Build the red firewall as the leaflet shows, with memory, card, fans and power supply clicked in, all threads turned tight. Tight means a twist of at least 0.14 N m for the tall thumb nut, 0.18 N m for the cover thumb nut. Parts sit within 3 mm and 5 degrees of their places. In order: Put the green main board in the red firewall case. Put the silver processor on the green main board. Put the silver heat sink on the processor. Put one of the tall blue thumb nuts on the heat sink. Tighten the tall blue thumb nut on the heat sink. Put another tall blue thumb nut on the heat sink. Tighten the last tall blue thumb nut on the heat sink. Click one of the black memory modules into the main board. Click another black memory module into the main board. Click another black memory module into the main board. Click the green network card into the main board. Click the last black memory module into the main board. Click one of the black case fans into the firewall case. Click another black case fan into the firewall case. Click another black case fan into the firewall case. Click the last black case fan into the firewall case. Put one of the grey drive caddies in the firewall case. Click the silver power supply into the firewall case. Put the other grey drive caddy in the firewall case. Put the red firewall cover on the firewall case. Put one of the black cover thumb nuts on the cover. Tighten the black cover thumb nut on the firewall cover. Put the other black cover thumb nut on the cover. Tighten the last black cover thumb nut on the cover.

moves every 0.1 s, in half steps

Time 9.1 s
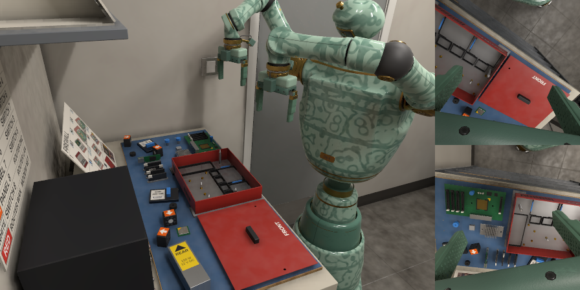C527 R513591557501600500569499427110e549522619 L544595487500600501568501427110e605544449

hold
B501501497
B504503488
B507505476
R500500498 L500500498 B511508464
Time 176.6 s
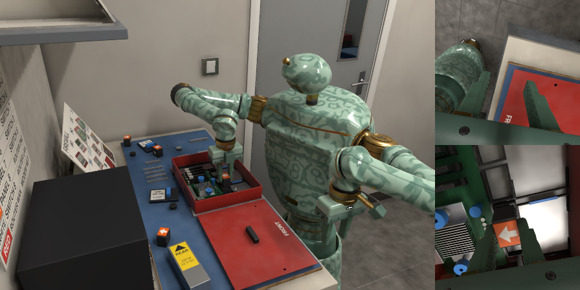C527 R507660494503600500593497537027e465602552 L573645404500600501408500461044e641614393

R500506502
R502512502
R502518500
R500522502500500500500
R500522502
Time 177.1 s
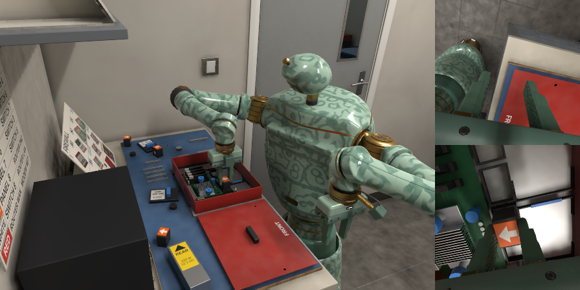C527 R507664494504600499593497537027e464605553 L573645404500600501408500461044e641614393

R500520502
R500522502
hold
R500512504
R500504504
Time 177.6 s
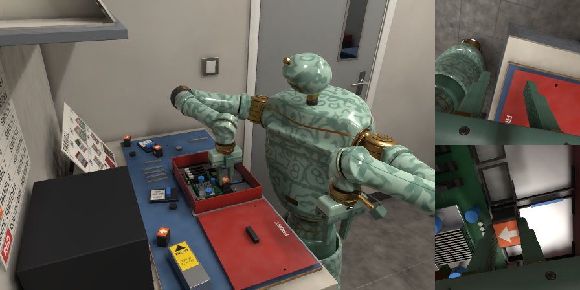C527 R508664493503600499593497537027e464606553 L573645404500600501408500461044e641614393

R500498504
R500494504
hold
R500492502
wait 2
R500492504500500500510
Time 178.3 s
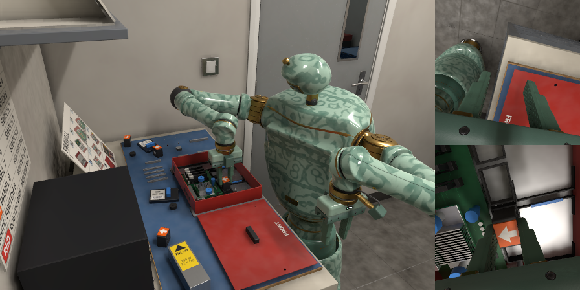C527 R508664493503600499593498537030e464605553 L573645404500600501408500461044e641613393

R500492504500500500508
hold
hold
R500492500
R502476500
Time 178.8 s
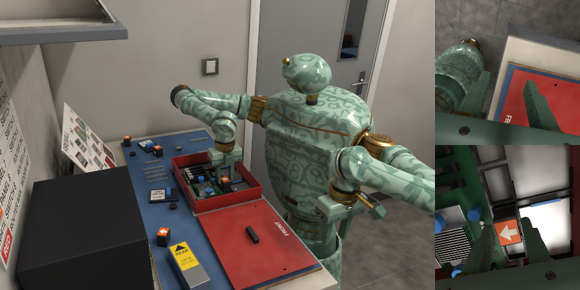C527 R507662494503600499593497537035e464604554 L573645404500600501408500461044e641614393

R492466510500498500500
R473464525500496500500
R453472543500494500507
R434484558502490500500
R424494568502488500500
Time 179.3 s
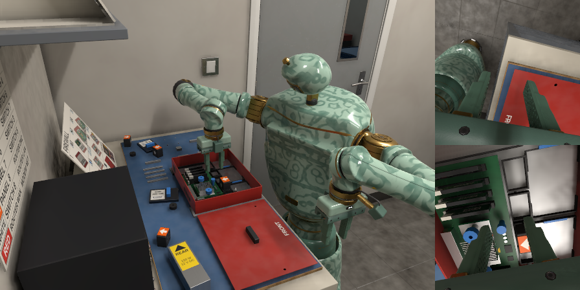C527 R496655504504600499590497543042e465603568 L573645404500600501408500461044e641614393

R422498570502488500500
R422498570502490502500
R420496570502490502500
R420496570500488502500
R422498570502488502500
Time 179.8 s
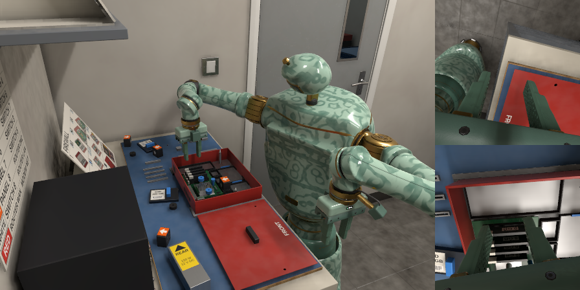C527 R475654522503600498585498552042e471610592 L573645404500600501408500461044e641614393

R420498570502488502500
R420496570502488502500
R420496572502490502500
R420498572502490502500
R420498570502488502500
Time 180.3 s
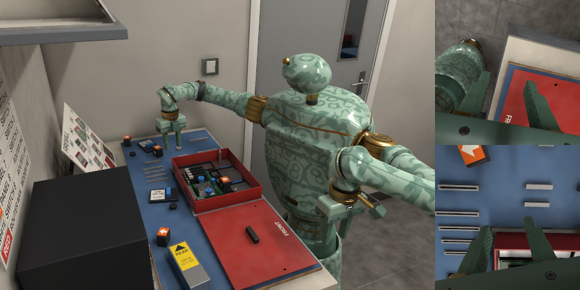C527 R453653540503600498579499561042e478615605 L573645404500600501408500461044e641614393

R420496570502488502500
R426500566500490502500
R434506558500490502500
R451516541502492502500
R473526521
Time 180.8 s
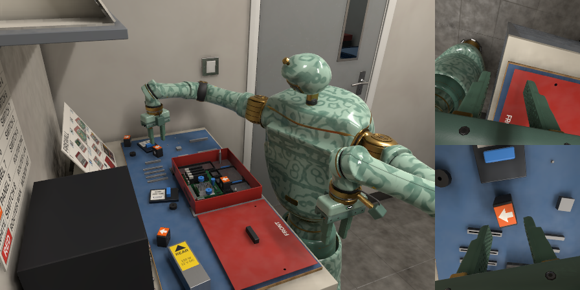C527 R436655554502600499574500568042e481616609 L573645404500600501408500461044e641614393

R492524508
R498512504
hold
hold
hold
R502510500
